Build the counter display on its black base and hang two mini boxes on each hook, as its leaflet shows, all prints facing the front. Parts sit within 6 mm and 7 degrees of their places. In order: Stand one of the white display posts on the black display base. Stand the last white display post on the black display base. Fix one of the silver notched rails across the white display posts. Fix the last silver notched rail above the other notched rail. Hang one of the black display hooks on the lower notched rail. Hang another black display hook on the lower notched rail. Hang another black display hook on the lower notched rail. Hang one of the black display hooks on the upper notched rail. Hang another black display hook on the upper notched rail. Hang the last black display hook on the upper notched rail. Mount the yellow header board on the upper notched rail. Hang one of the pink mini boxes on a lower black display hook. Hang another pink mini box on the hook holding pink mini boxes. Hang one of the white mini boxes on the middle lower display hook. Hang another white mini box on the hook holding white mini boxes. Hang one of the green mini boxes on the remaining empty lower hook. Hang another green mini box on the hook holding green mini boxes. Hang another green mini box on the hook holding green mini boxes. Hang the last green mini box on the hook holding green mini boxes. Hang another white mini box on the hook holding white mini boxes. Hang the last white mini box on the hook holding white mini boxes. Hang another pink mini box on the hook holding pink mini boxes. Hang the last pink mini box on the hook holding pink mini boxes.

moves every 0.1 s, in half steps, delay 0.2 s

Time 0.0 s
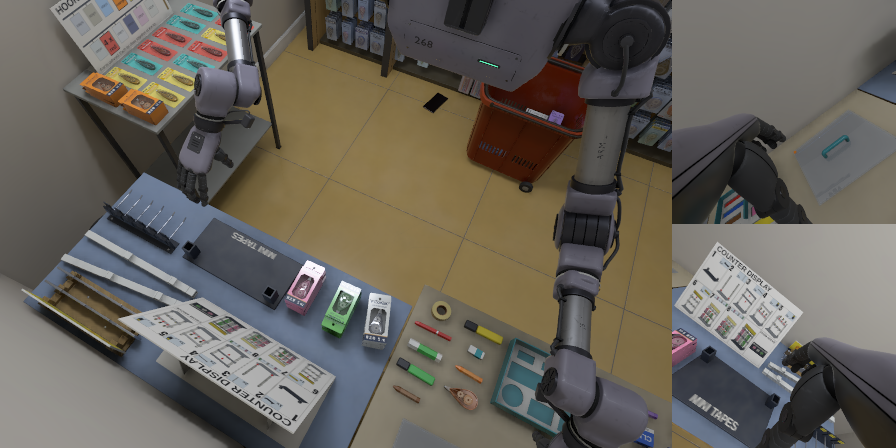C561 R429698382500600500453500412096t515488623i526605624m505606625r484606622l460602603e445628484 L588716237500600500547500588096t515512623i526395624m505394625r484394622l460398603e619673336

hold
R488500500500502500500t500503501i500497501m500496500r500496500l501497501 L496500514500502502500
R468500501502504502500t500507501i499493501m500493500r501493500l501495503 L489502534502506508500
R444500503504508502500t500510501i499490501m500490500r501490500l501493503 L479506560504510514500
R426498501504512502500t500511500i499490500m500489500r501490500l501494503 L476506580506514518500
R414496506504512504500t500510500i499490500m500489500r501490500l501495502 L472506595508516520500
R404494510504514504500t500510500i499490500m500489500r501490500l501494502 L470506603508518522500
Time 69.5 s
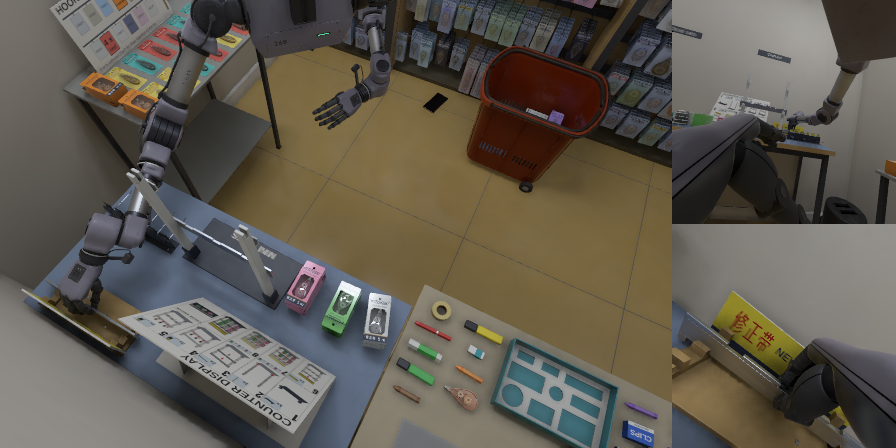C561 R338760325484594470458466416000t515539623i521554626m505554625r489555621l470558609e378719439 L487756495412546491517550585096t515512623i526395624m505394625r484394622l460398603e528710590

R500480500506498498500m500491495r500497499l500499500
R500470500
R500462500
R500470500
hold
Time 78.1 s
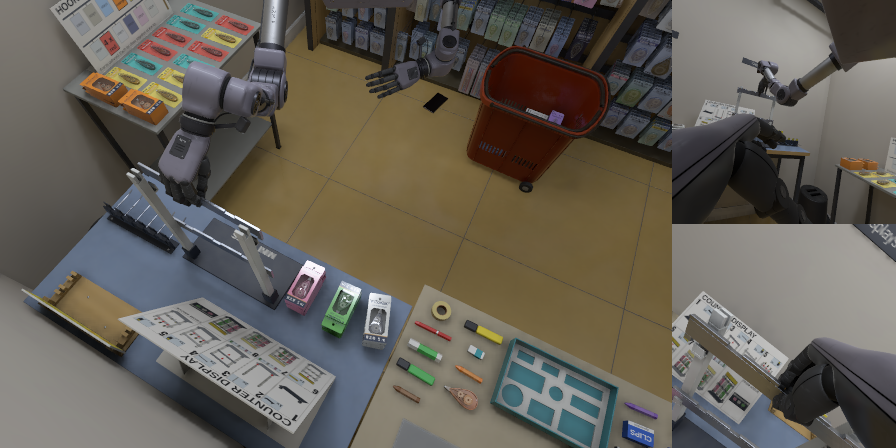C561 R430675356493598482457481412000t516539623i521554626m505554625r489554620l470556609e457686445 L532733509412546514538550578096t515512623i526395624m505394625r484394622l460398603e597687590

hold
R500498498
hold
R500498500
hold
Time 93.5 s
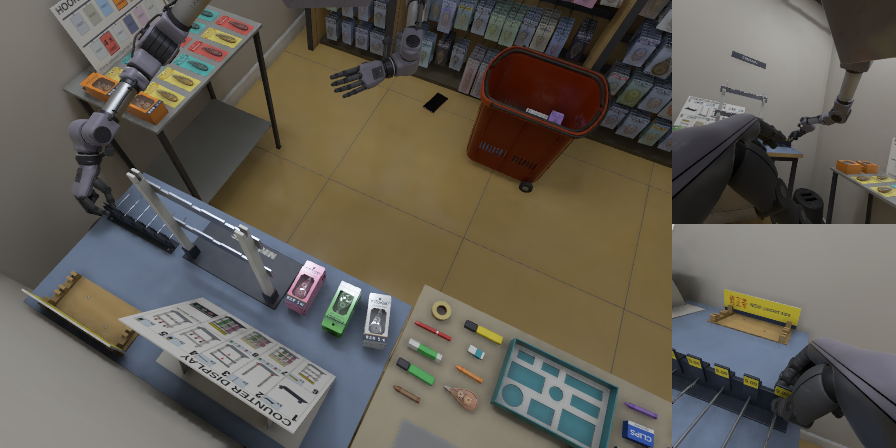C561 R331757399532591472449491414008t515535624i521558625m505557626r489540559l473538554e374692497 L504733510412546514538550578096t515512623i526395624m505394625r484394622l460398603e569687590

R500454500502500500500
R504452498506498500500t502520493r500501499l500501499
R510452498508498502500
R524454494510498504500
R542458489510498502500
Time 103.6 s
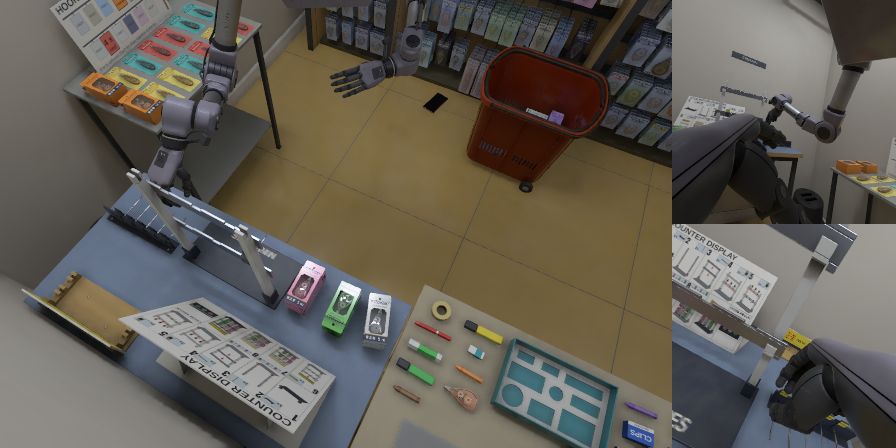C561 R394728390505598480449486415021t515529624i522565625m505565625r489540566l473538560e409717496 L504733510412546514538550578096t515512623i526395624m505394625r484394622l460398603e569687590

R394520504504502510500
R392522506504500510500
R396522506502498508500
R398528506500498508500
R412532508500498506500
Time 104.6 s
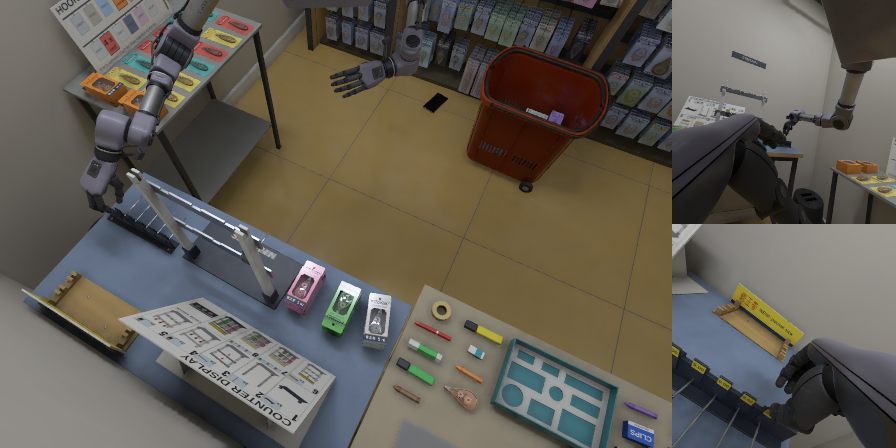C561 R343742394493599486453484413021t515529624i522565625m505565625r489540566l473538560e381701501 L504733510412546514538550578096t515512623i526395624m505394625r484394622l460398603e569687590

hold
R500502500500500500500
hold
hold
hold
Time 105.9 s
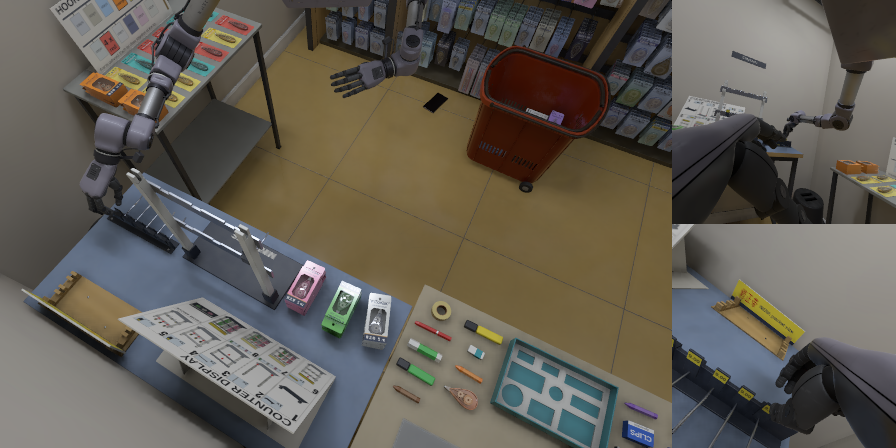C561 R342745394492599486453483413021t515529624i522565625m505565625r489540566l473538560e381701501 L504733510412546514538550578096t515512623i526395624m505394625r484394622l460398603e569687590

R500546500
R500538500
R500530500
R500516500
hold
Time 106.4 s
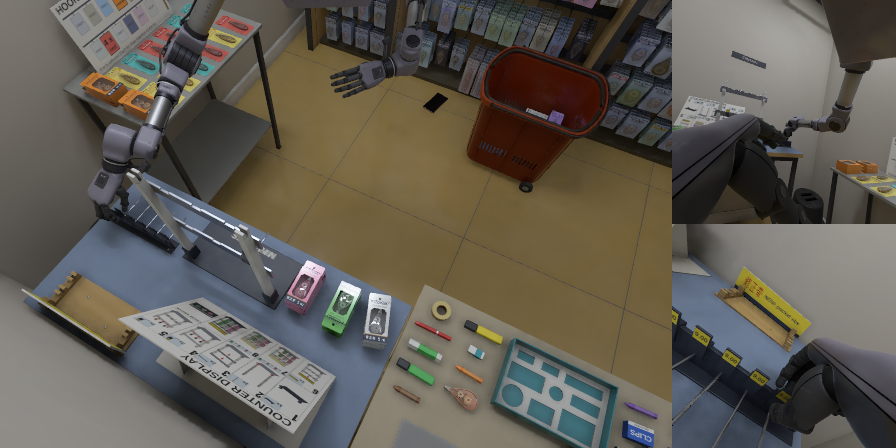C561 R341755394490599486453483413021t515529624i522565625m505565625r489540566l473538560e386705499 L504733510412546514538550578096t515512623i526395624m505394625r484394622l460398603e569687590

hold
Rt500501500i500498500m500498500
Rt500504500i500495500m500495500
Rm500495500
Rt500504500i500495500m500495500
Rt500504500i499495500
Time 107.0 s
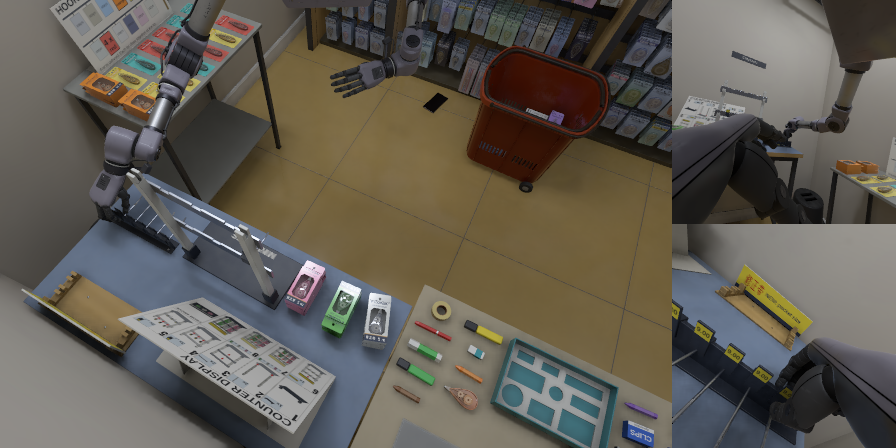C561 R341757394490599486453483413016t515531624i522562625m505562626r489540566l473538560e387705498 L504733510412546514538550578096t515512623i526395624m505394625r484394622l460398603e569687590

Rt500504500i500500499m500500499
Rt499500500i500498499m500498499
Rt501507498i500494498m500494498r500500499l500500499
Rt501513495i499490497m500490496r500500497l500500497
Rt502518493i499488496m500489495
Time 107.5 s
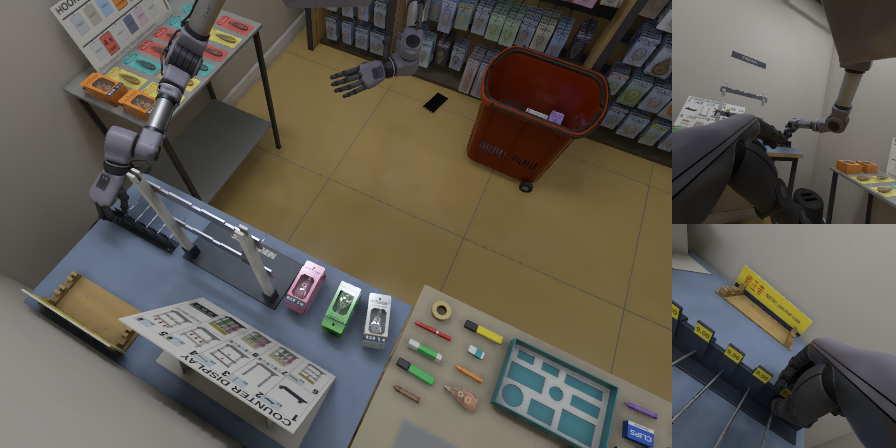C561 R341757394490599486453483413011t515534624i522560625m505560626r489540566l473538560e387705498 L504733510412546514538550578096t515512623i526395624m505394625r484394622l460398603e569687590

Rt502518493r500500497
Rm500489495r500500497l500500498
Rl500500498
Rr500500497l500500498
Rr500501497l500500498
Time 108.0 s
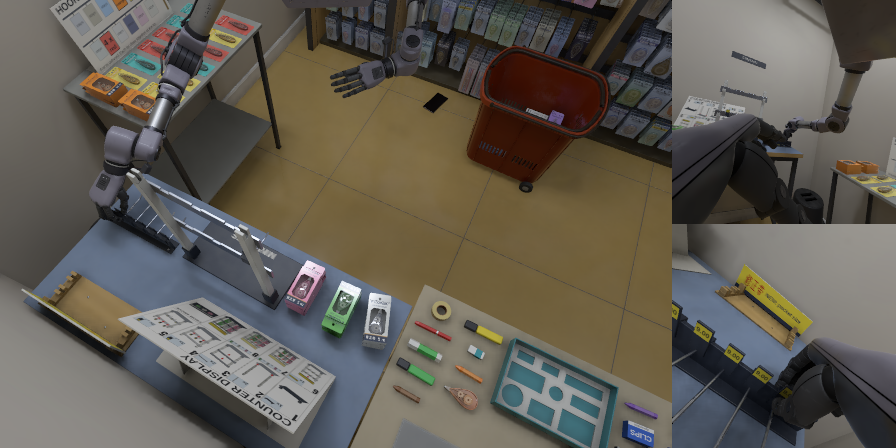C561 R341757394490599486453483413008t515536624i521558625m505559625r489540561l473538556e387705498 L504733510412546514538550578096t515512623i526395624m505394625r484394622l460398603e569687590

R500498502
R500486502r500501498l500501498
R500470502
R500460502
R500454500r500501499l500501498
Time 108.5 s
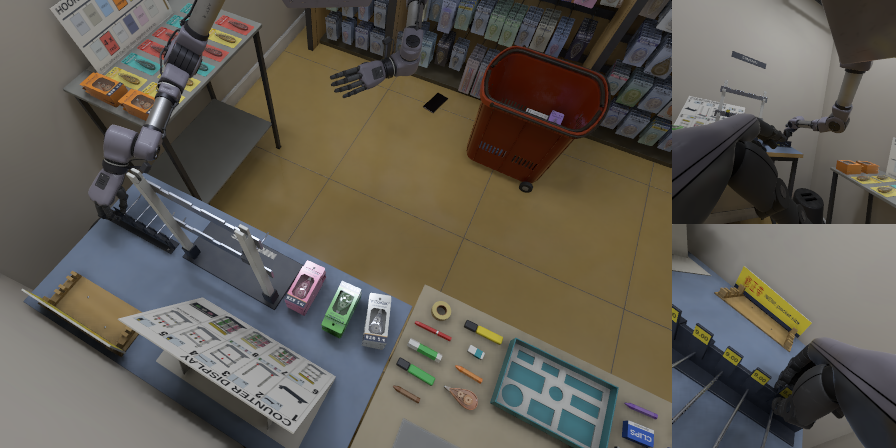C561 R341755394490599486453483413008t515536624i521559625m505559625r488541557l473538553e386705498 L504733510412546514538550578096t515512623i526395624m505394625r484394622l460398603e569687590

R506452500504502504500
R512450500506504506500
R530450497506506506500
R550450495506506506500
R574452491504504506500
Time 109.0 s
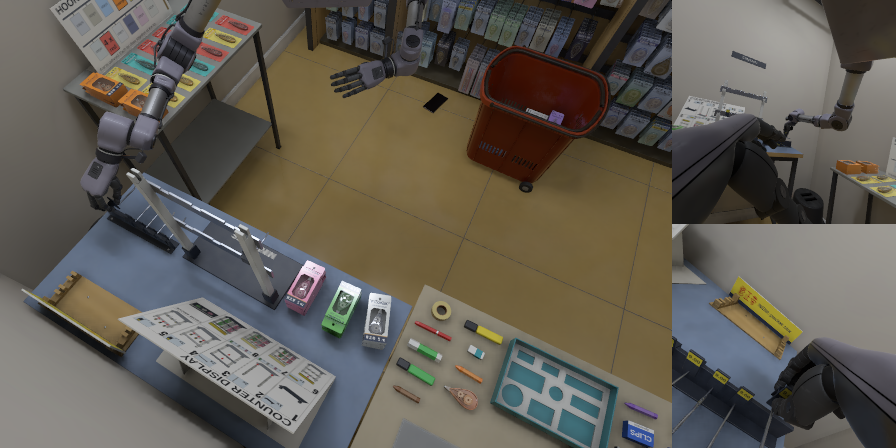C561 R343742395487599489452484414008t515535624i521558625m505558625r488542556l472540551e382702500 L504733510412546514539550578096t515512623i526395624m505394625r484394622l460398603e569687590

R590456488504504504500
R600462488
R608464488502504500500
R606468488
R608468488500502498500
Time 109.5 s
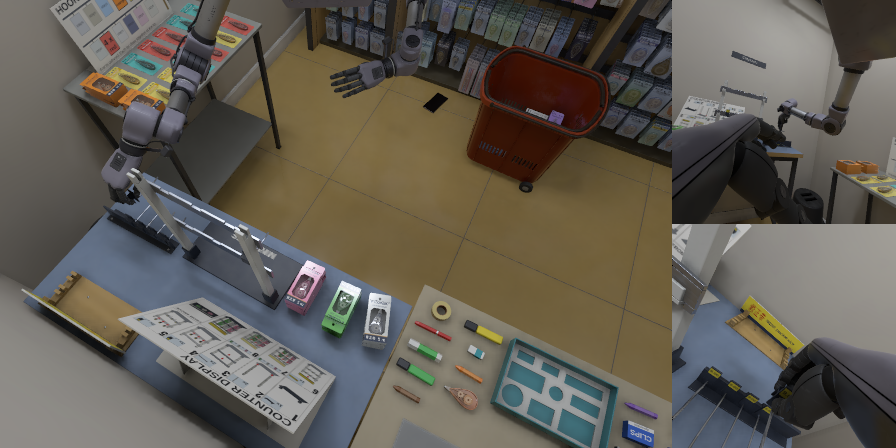C561 R365730392483598493449485416008t515535624i521558625m505558625r488542556l472540551e393709496 L504733510412546514539550578096t515512623i526395624m505394625r484394622l460398603e569687590

R608470486498500496500t503518493m500491496r500501499l500501500
R606472484498498496500
R606472478498498496500
R603474472500498494500
R599478466500498494500
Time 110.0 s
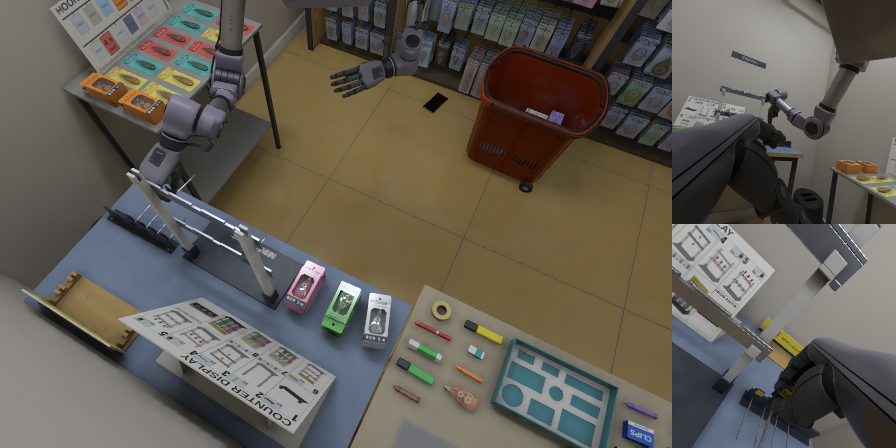C561 R394721389485598491447484416008t515535624i521558625m505558625r488543555l472540551e419717485 L504733510412546514539550578096t515512623i526395624m505394625r484394622l460398603e569687590

R599478458498498494500
R595482452498496494500
R593482446498496496500
R579484442498496498500
R565488443498496498500
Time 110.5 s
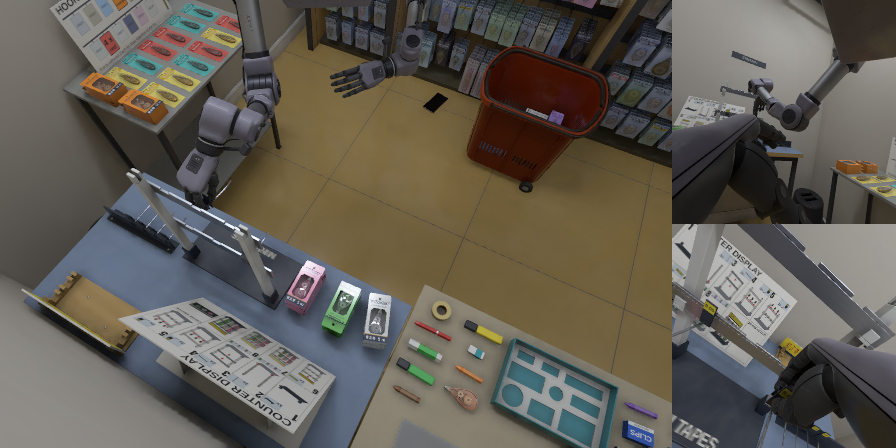C561 R422715378490599490449486415008t516535624i521558625m505557625r488543555l472540551e447713474 L504733510412546514538550578096t515512623i526395624m505394625r484394622l460398603e569687590

R541492443496496498500
R517496450496498500500
R495502452
R481504456
R477504464
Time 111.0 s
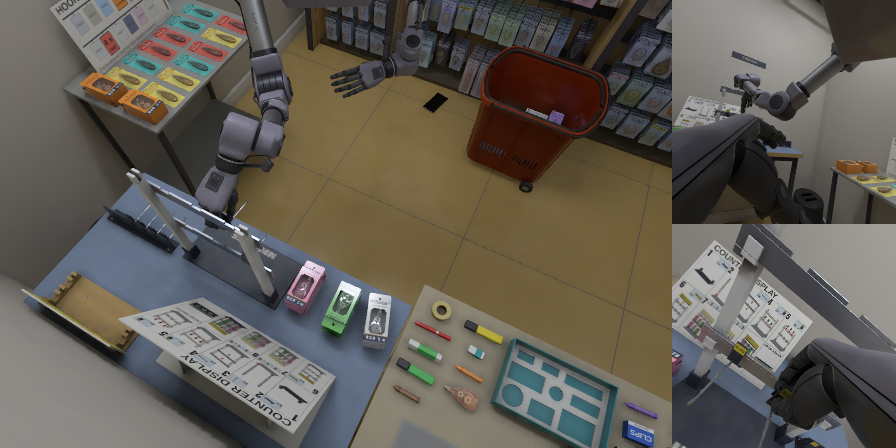C561 R434713363491599488451485414008t516535624i521558625m505557625r488543555l472540551e457704464 L504733510412546514538550578096t515512623i526395624m505394625r484394622l460398603e569687590

R481502470
R490502480
R494500490
hold
hold
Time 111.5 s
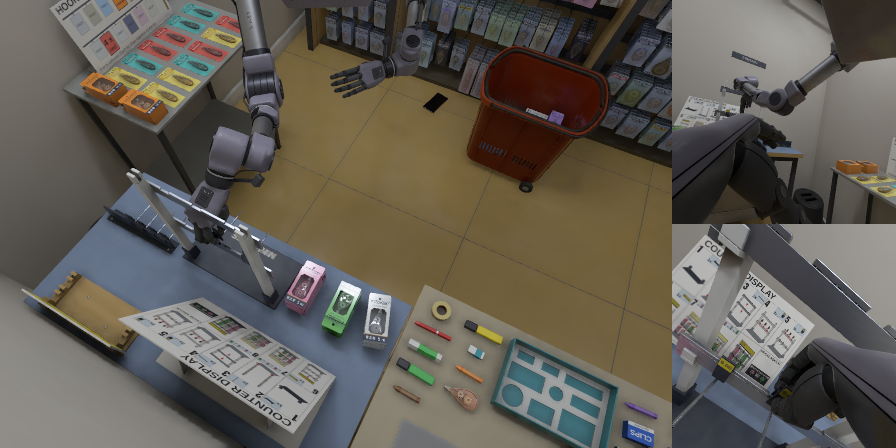C561 R429714355491599488451485414008t516535624i521558625m505557625r488543555l472540551e451699457 L504733510412546514538550578096t515512623i526395624m505394625r484394622l460398603e569687590

R500500500
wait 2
R500502498500498500500
R498504496500494500500
R498504496500492500500
R498506496500494500500t501519493
R498508496
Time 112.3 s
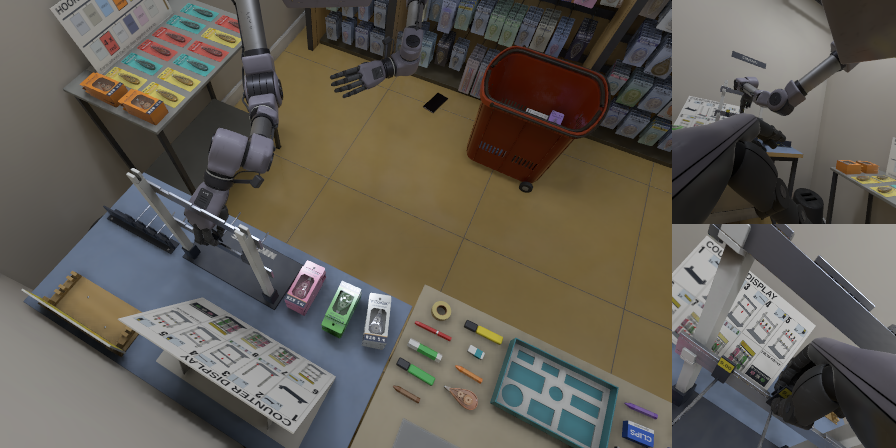C561 R429714354491599487453484413008t516535624i521558625m505557625r488543555l472540551e451699457 L504733510412546514538550578096t515512623i526395624m505394625r484394622l460398603e569687590

R498510496500498500500
R498512498
R500512500
R500512502
R500512500
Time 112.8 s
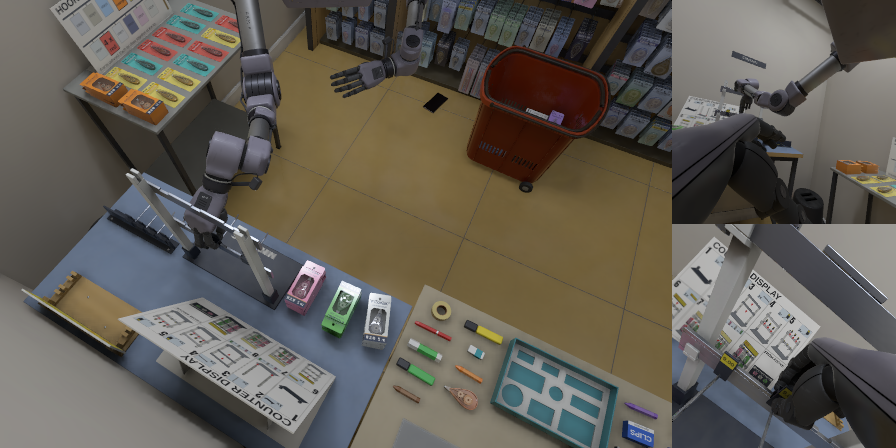C561 R428717353492599487456484412008t515535624i521558625m505557625r488543555l472540551e450700457 L504733510412546514538550578096t515512623i526395624m505394625r484394622l460398603e569687590

R500512500
R500510500
R500510500
R500508500
hold
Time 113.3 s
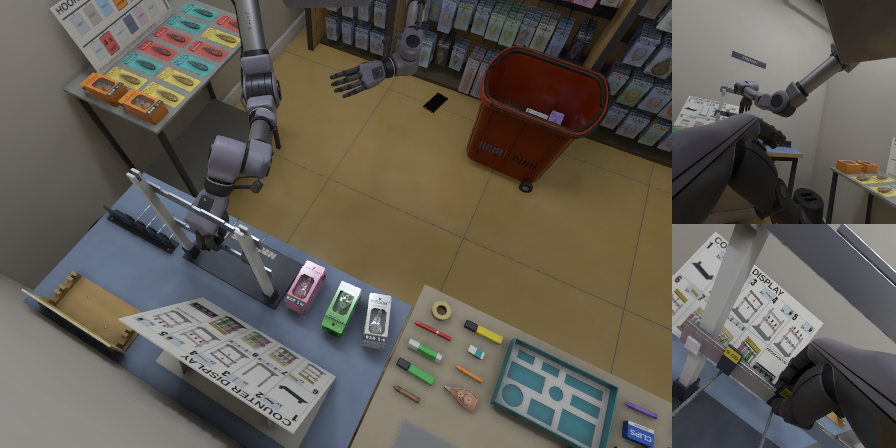C561 R429720353492599487455484412008t515535624i521558625m505558625r488543555l472540551e450701458 L504733510412546514538550578096t515512623i526395624m505394625r484394622l460398603e569687590

hold
R500502500t501512496i499493498m500495498
Rt500503499i500498499m500499499
Rt500499500i500501500m500501500
hold
Rt500499500i500501500m500501500
Ri500501500m500501500
Rt500497500i500504500m500504500
Rt500494500i501505500m500506500r500498504l500499503
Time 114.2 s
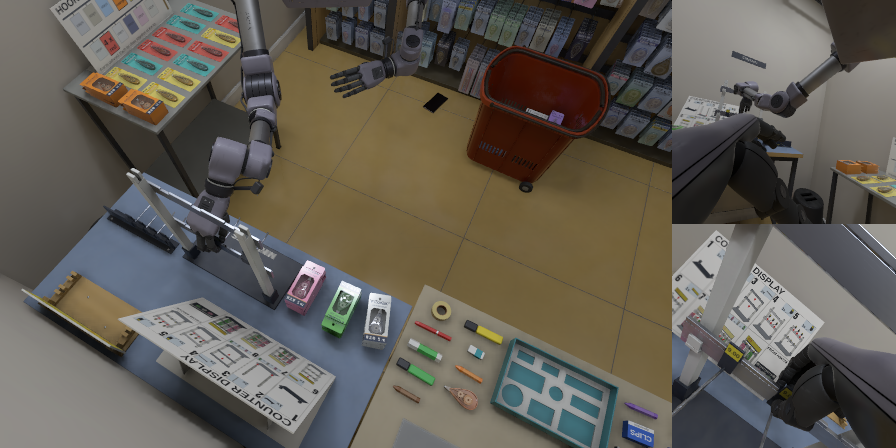C561 R429721353492599487455484412012t515533624i522560625m505559625r488543555l472540551e449701459 L504733510412546514538550578096t515512623i526395624m505394625r484394622l460398603e569687590

Rt500495500r500497506l501498505
Rt500498500r500497507l501498506
R500494502i500501500r500499506l500499505
R504476506r500500504
R506462508498500502500r500500503l500500502
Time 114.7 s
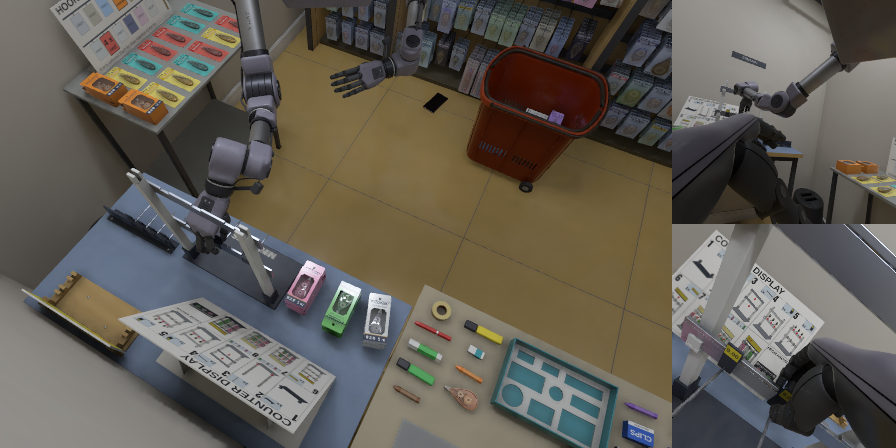C561 R428721353492599487455484412022t515528624i522565625m505565625r489540561l473538556e449701459 L504733510412546514538550578096t515512623i526395624m505394625r484394622l460398603e569687590

R506460508496500502500
R506470510496500504500r500500501
R510478520494500504500
R517486530494500502500t500499500
R519494536t501504499i500498499m500498499
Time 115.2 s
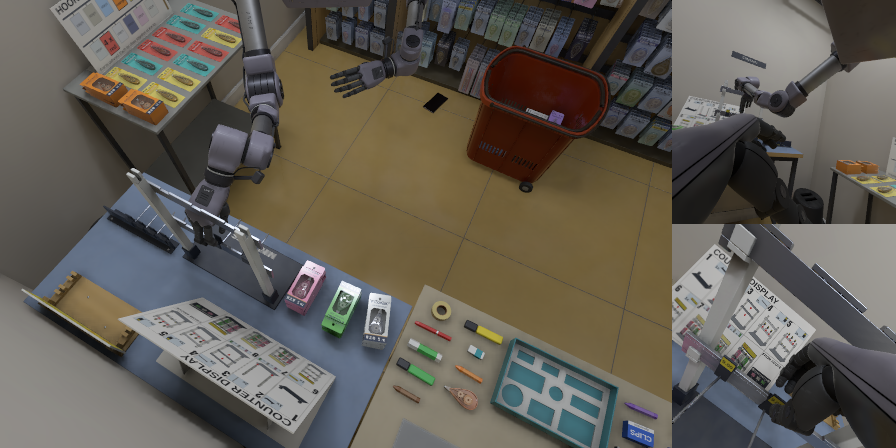C561 R430713355490598484456481412022t515528624i522565625m505565625r489540566l473538559e452701459 L504733510412546514538550578096t515512623i526395624m505394625r484394622l460398603e569687590

R517496540500500502500t500501500i500499500m500499500
R507500540502502506500t500504499i500498499m500498499
R493506544506502510500t501509498i500495499m500495499r500500497l500500498
R471510551506502512500t500499501i500501501m500501501r500501500l500499500
R451514555506504514500i500503501m500502501r500500501
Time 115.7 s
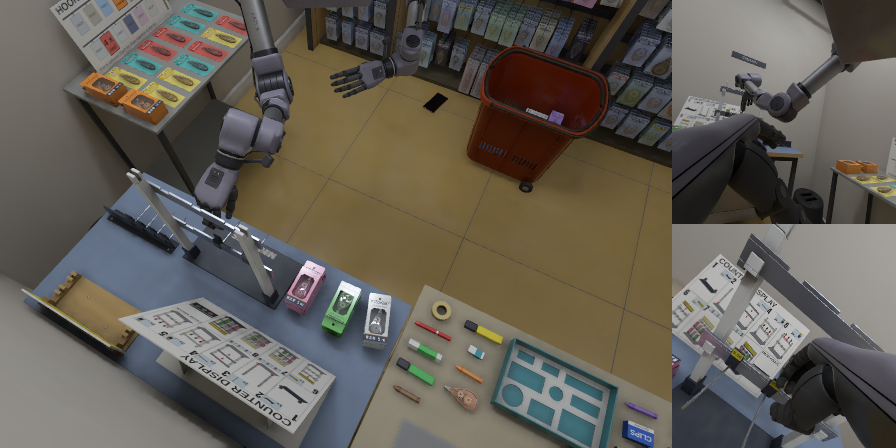C561 R433710365487597482456478413019t515530624i522564625m505564625r489540566l473538559e458706467 L504733510412546514539550578096t515512623i526395624m505394625r484394622l460398603e569687590

R429520557508506516500
R415522558508506518500l500500501
R407522552506506520500t500499500
R405526544506504518500
R401528536508504518500
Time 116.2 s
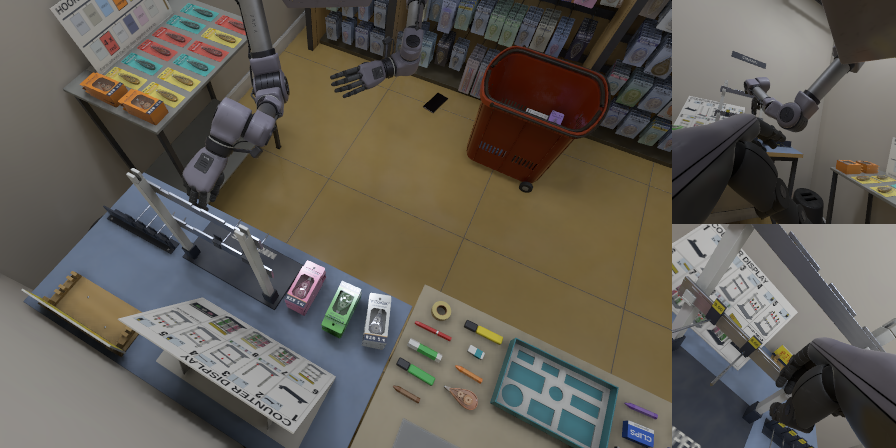C561 R418715380473596489456477413020t515530624i522565625m505565625r489540566l473537559e451714476 L505733510412546514539550578096t515512623i526395624m505394625r484394622l460398603e569687590

R398530526508504518500
R400534516506502516500
R400538508506502516500
R400540502506500516500
R398544498506498514500
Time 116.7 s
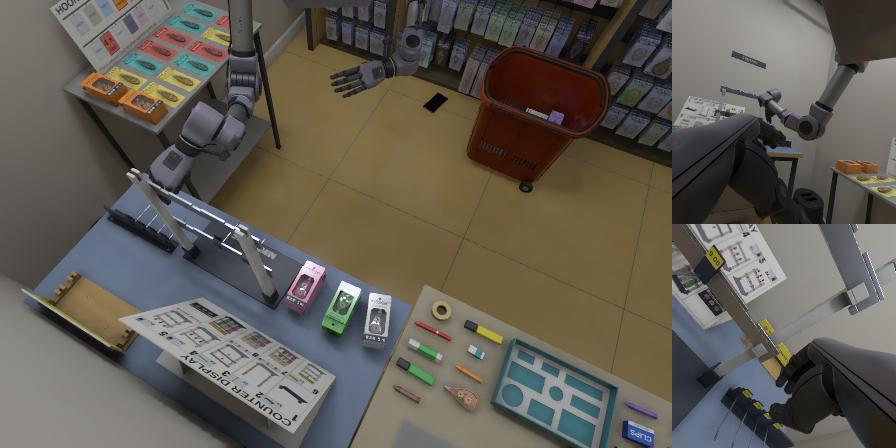C561 R390723389457590496457476413021t515529624i522565625m505565625r489540566l473537560e429718485 L504733510412546514538550578096t515512623i526395624m505394625r484394622l460398603e569687590

R400548498506498512500
R406552498504498512500
R418556498504496512500
R434556497504494510500
R460544499504494506500
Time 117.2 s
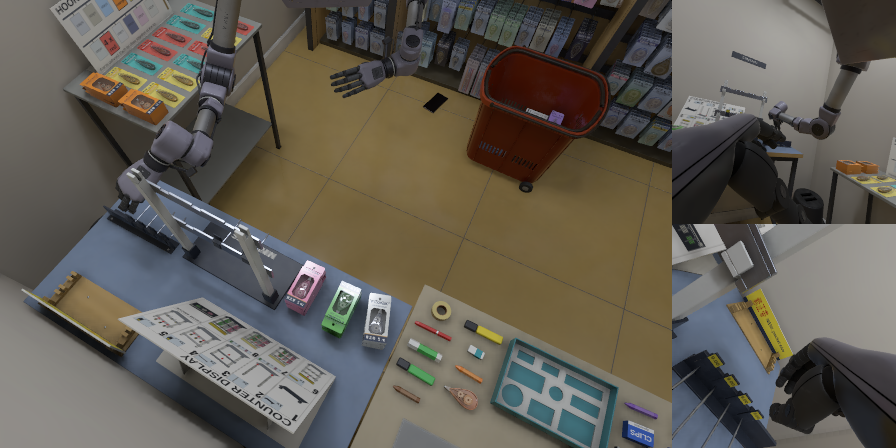C561 R362735389446584501461476411021t515529624i522565625m505565625r489540566l473537560e410715489 L504733510412546514538550578096t515512623i526395624m505394625r484394622l460398603e569687590

R482530500502496504500
R494520500
R498510498
R500504498
R500502500500498500500
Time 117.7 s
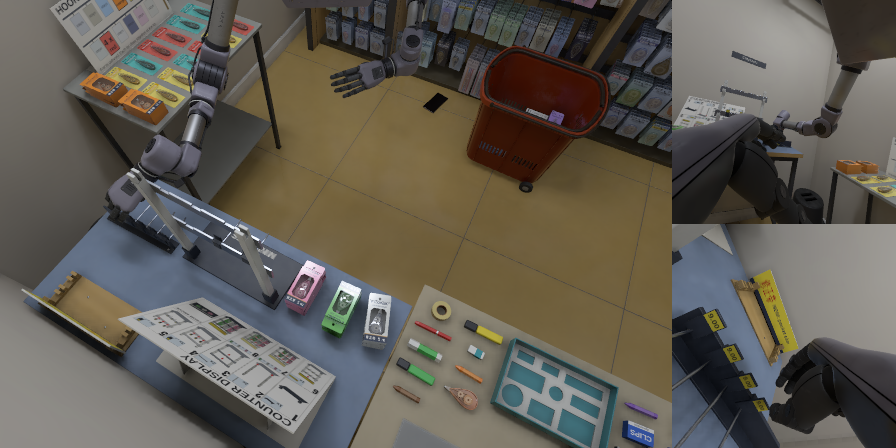C561 R352745389442581502465477409021t515529624i522565625m505565625r489540566l473537560e406714489 L504733510412546514538550578096t515512623i526395624m505394625r484394622l460398603e569687590

hold
R500500500
hold
hold
R500514500502502500500
R500528500502504498500
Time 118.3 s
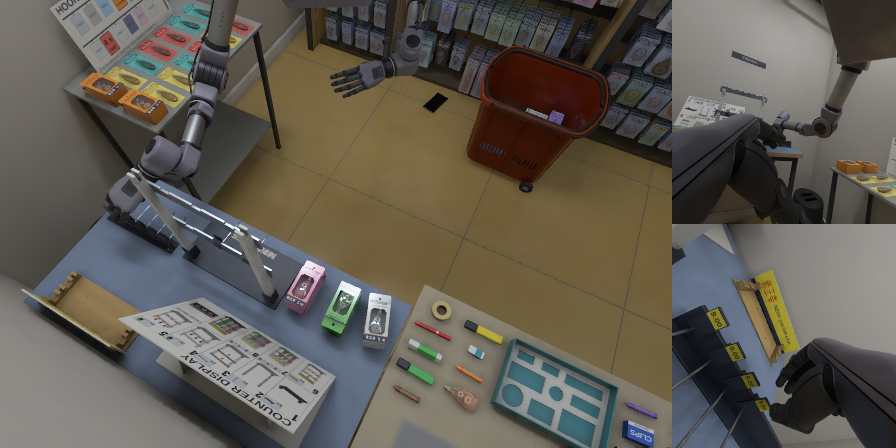C561 R352746389442581501466477409021t515529624i522565625m505565625r489540566l473537560e406714490 L504733510412546514538550578096t515512623i526395624m505394625r484394622l460398603e569687590

R500538500
R500542500
R500538502
R500530500
R500516500
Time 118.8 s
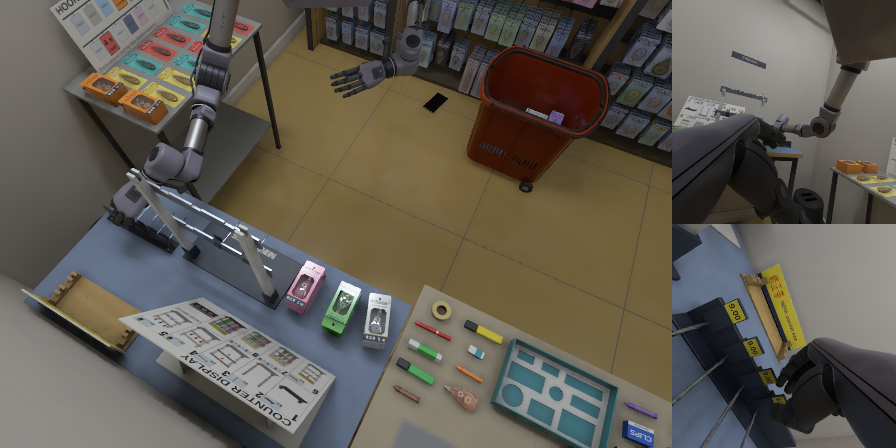C561 R352753389442582503464478409021t515529624i522565625m505565625r489540566l473537560e408714488 L504733510412546514538550578096t515512623i526395624m505394625r484394622l460398603e569687590

hold
hold
Rt500502500i500498500m500498500
Rt500505500i500495500m500495500
Rm500495500
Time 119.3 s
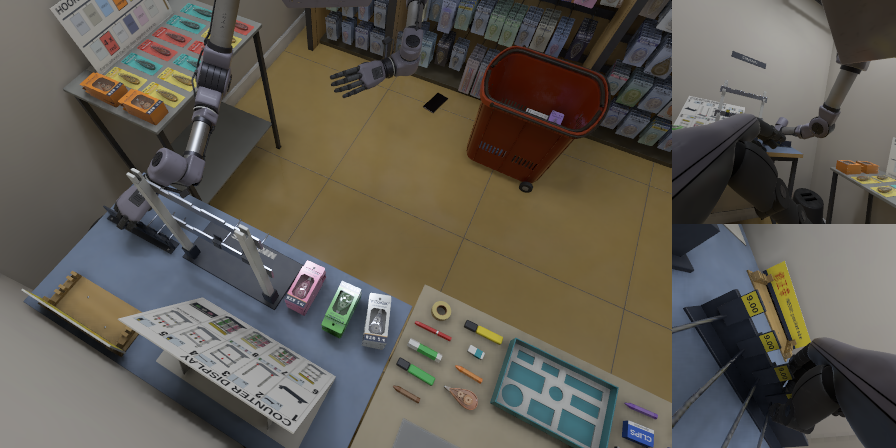C561 R352757389442582503464478409021t515529624i522565625m505565625r489540566l473537560e408714488 L504733510412546514538550578096t515512623i526395624m505394625r484394622l460398603e569687590

Rt501505500i500495500m500495500
Rt501505500i500495500m500499500
Ri500497500
Rt501506498i500497499m500496498r500500499l500500499
Rt502513495i499493497m500491496r500500497l500500498
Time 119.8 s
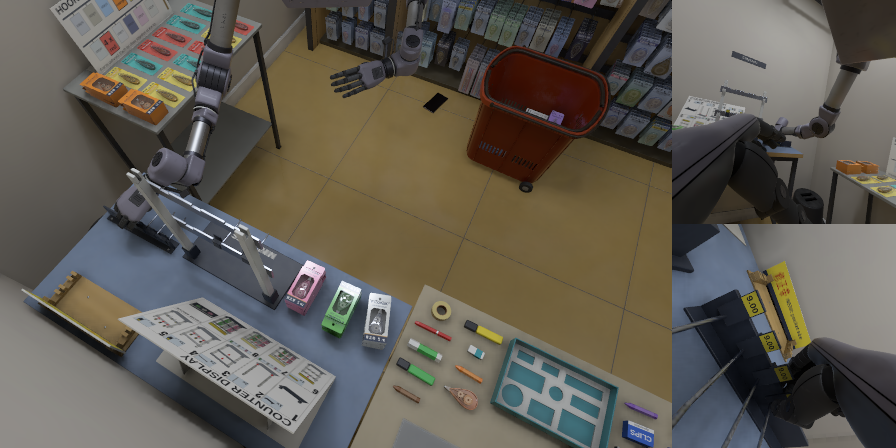C561 R352757389442582503464478409011t515534625i522560626m505560626r489540566l473537560e408714488 L504733510412546514538550578096t515512623i526395624m505394625r484394622l460398603e569687590

Rt502519492i499490496m500489495l500500497
Rt502515494i499491497m500491496r500500497
Rt501512496i499493498m500493497r500500497l500500498
Rr500500497l500500498
Rr500500497l500500498
R500498500r500501497l500500498
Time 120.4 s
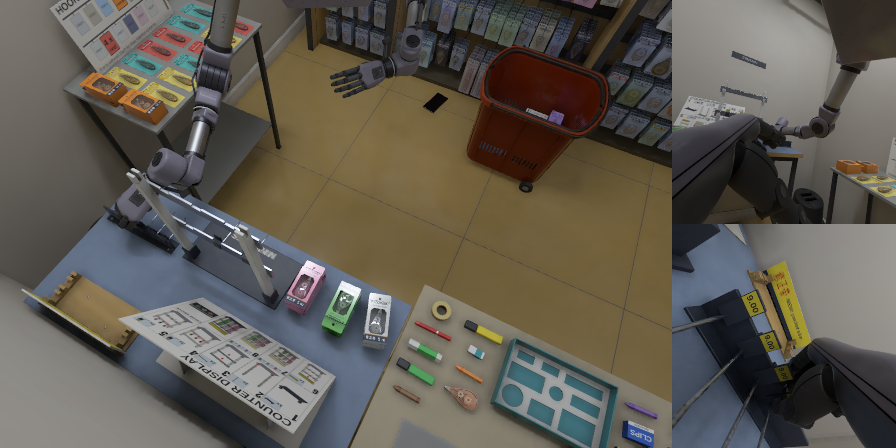C561 R352757389442582503464478409008t515536624i521559625m505559625r489540562l473537556e408714488 L504733510412546514538550578096t515512623i526395624m505394625r484394622l460398603e569687590

R500486500
R500472500t502512496r500501498l500501498
R500460500
R502456502502500502500
R506452504502502504500r500501499l500501499
